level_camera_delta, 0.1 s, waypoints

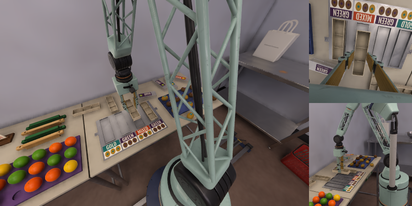R -165 545 487, -1 100 2, -86 0 -50, 52. Base. Head -30 46. Camera 1493, 0 72 69, 100 0 0

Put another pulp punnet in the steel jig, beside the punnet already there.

R513507485499496499498 B500500500 E502500
